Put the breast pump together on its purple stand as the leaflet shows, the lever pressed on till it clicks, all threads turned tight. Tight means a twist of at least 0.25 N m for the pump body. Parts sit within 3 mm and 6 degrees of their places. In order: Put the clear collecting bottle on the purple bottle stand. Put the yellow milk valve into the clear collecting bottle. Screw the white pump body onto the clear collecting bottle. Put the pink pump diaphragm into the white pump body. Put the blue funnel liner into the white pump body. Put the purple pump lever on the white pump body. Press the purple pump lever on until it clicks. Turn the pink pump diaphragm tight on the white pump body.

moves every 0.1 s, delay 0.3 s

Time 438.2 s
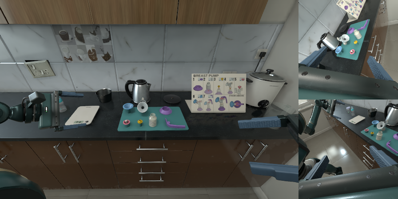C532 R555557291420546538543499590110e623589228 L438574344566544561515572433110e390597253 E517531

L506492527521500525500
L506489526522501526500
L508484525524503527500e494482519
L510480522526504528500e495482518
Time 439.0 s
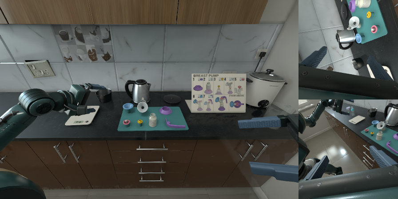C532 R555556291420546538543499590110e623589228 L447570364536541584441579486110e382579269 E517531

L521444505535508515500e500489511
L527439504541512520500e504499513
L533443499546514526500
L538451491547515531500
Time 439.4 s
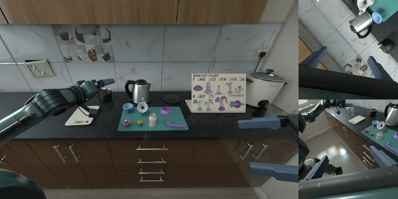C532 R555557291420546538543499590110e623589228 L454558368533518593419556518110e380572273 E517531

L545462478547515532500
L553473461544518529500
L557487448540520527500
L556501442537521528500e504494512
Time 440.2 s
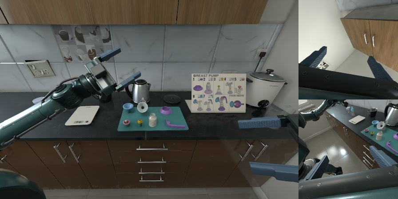C532 R555557291420546538543499590110e623589228 L490528348583466544445438556110e385571284 E517531

L517553471529513534500e505494511
L508556481527511534500e505493511
L499555491526509534500e504494510
L492552499524506533500
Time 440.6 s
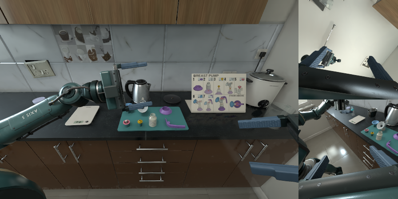C532 R555557291420546538543499590110e623589228 L505546327600503509501402520110e388569290 E517531

L486547507522504532500
L480542513521502530500
L476535518520501529500
L474528520518499527500
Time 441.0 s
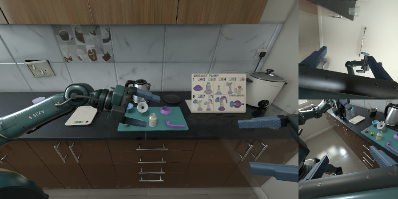C532 R555557291420546538543499590110e623589228 L504568323589546506546413482110e390566294 E517531

L473521522517498525500e504492507
L473516522516497523500e503491506
L473510521514496521500e501491505
L475506519512495518500
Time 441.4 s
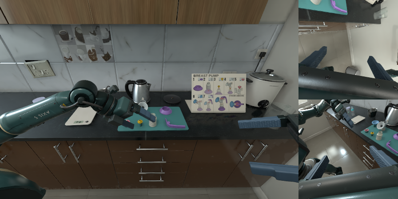C532 R555557291420546538543499590110e623589228 L496581330567571519572442463110e391564296 E517531

L477502518511495516500
L480500516510496513500
L483498513508497511500
L486498510506497509500
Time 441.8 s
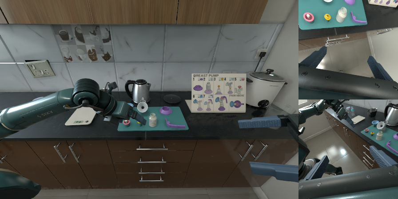C532 R555556291420546538543499590110e623589228 L483586339540583540588478458110e392561298 E517531

L489498508505497507500
L493499505504498504500
L496499502502499502500
hold
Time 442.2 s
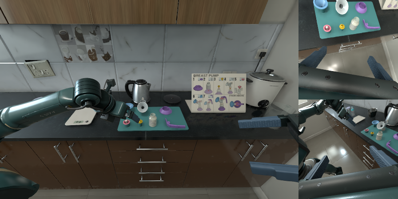C532 R555556291420546538543499590110e623589228 L477585344526583550592495460110e392560299 E517531

hold
hold
hold
B502497502
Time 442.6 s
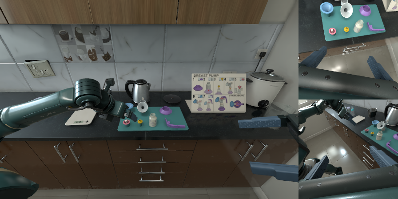C532 R555556291420546538543499590110e623589228 L475585346522582553592500462110e392560299 E517531

B506494505
B510489509
L501501501 B514485513
B518481516
B522478519
B525475522
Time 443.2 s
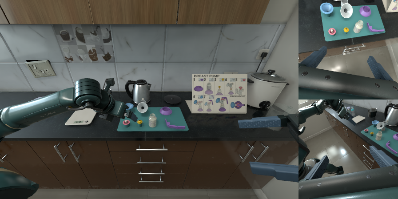C532 R555556291420546538543499590110e623589228 L475585346522582553592500462110e393560299 E517531

B528472525
B530469527
B532467529
B534465531
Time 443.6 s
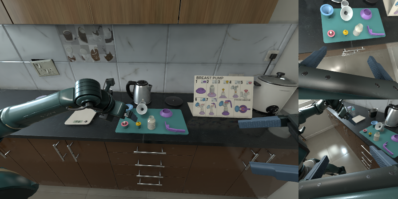C532 R555556291420546538543499590110e625589230 L475585346522582553592500462110e394560299 E517531

B537463532
B538462533
B539462534
B539461534
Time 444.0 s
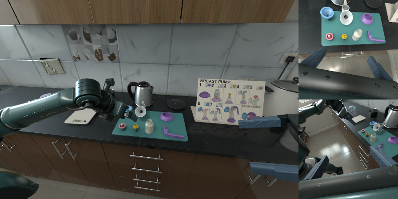C532 R555556291420546538543499590110e625589231 L475585346522582553592500462110e394560299 E517531

B539461534
B538462534
B537463533
B535464532
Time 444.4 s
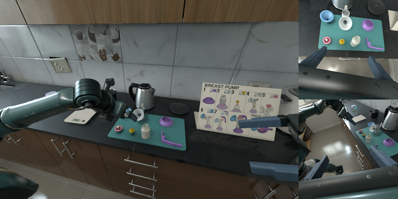C532 R555556291420546538543499590110e625589231 L475585346522582553592500462110e394560299 E517531

B534465530
B532467528
B530470526
B526473524
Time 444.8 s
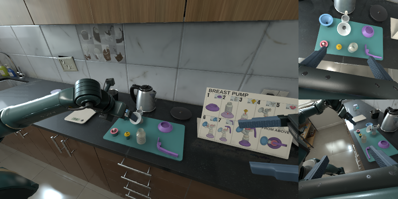C532 R555556291420546538543499590110e623589228 L475585346522582553592500462110e392560299 E517531

B523476521
B520479518
B517483515
B513487512
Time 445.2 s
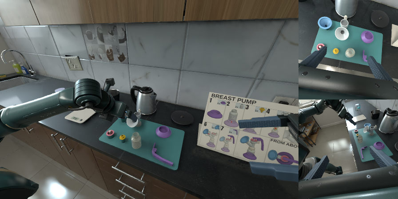C532 R555556291420546538543499590110e623589228 L475585346522582553592500462110e392560299 E517531

B509491508
B505494504
hold
hold
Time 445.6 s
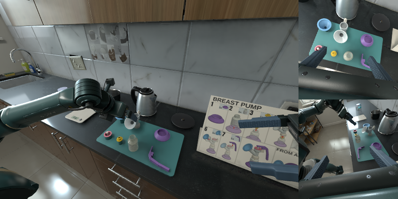C532 R555557291420546538543499590110e623589228 L475585346522582553592500462110e392560299 E517531

hold
hold
hold
E500501
